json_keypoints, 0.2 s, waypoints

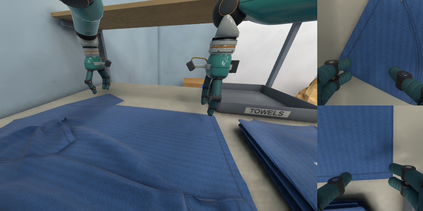R 525 -58 63, -1 0 -100, 100 -1 -1, 56, tips 0 -37 146, 12 36 147, -12 36 147. L 615 430 57, 0 0 -100, -100 0 0, 55, tips 0 37 146, 12 -36 147, -12 -36 147. Base. Head 14 26. Camera 191 23 208, 87 22 -43, 25 -97 0
{"right": {"points": [526.2, -57.7, 183.0, 487.6, -57.3, 63.3, 563.3, -58.3, 62.8], "thumb": [0.0, -37.1, 145.5], "index": [11.5, 35.7, 146.9], "middle": [-11.5, 35.7, 146.6]}, "left": {"points": [614.8, 430.1, 177.1, 577.5, 430.3, 57.0, 653.0, 430.2, 57.3], "thumb": [0.0, 36.8, 145.7], "index": [11.5, -35.7, 146.7], "middle": [-11.5, -35.7, 146.7]}, "base": [0.0, 0.0, 0.000], "head": [0.249, 0.449]}

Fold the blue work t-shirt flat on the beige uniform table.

{"right": {"points": [525.4, -59.0, 168.0, 486.8, -58.5, 48.2, 562.7, -59.4, 47.8], "thumb": [0.0, -36.8, 145.5], "index": [11.5, 35.8, 146.8], "middle": [-11.5, 35.5, 146.6]}, "left": {"points": [618.3, 432.1, 165.1, 581.2, 432.3, 44.9, 656.6, 432.1, 45.3], "thumb": [0.0, 36.9, 145.6], "index": [11.5, -35.8, 146.7], "middle": [-11.5, -35.5, 146.6]}, "base": [0.1, 0.0, 0.000], "head": [0.246, 0.448]}
